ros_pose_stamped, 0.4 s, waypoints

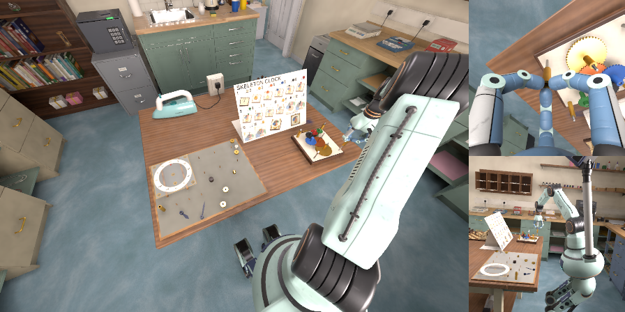R 267 -516 115, -1 0 -100, 88 47 -1, 8, tips 0 -13 132, 10 6 132, -11 5 132. Base. Head -24 55. Camera 41 180 679, 52 -23 -82, -41 -91 0
pose: {position: {x: 0.2665, y: -0.5164, z: 0.1154}, orientation: {x: -0.513, y: -0.858, z: 0.005, w: 0.004}}
gripper: {position: 0.0082}
thumb: {thumb_x: 0.0000, thumb_y: -0.0127, thumb_z: 0.1321}
index: {index_x: 0.0101, index_y: 0.0057, index_z: 0.1317}
middle: {middle_x: -0.0111, middle_y: 0.0048, middle_z: 0.1316}
base: {forward: 0.0000, left: 0.0000, turn_left: 0.000}
head: {pan: -0.420, tilt: 0.960}

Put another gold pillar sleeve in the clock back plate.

pose: {position: {x: 0.2672, y: -0.5156, z: 0.0974}, orientation: {x: -0.510, y: -0.860, z: 0.005, w: 0.003}}
gripper: {position: 0.0000}
thumb: {thumb_x: 0.0000, thumb_y: -0.0087, thumb_z: 0.1286}
index: {index_x: 0.0058, index_y: 0.0030, index_z: 0.1286}
middle: {middle_x: -0.0054, middle_y: 0.0019, middle_z: 0.1280}
base: {forward: 0.0001, left: 0.0000, turn_left: 0.000}
head: {pan: -0.418, tilt: 0.958}
